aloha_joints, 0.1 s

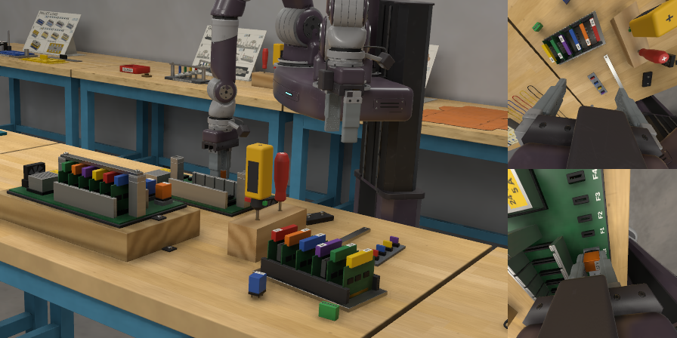R joints -23 16 77 85 14 1 57, 283 -94 903, 0 0 -100, -75 -66 0, 27. L joints 72 13 10 126 0 30 -72, 153 473 1136, 0 0 -100, 0 -100 0, 94. Torso joints 865. Base. Camera 625 1848 1415, -21 -95 -24, -98 21 4
[1.255, 0.224, 0.179, 2.207, -0.001, 0.529, -1.254, 1.00, -0.393, 0.284, 1.348, 1.489, 0.240, 0.022, 1.001, 0.28, 0.865, 0.000, 0.000, 0.000]

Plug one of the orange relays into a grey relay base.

[1.255, 0.225, 0.180, 2.207, -0.001, 0.527, -1.254, 1.00, -0.393, 0.284, 1.339, 1.502, 0.239, 0.019, 1.002, 0.42, 0.866, 0.000, 0.000, 0.000]
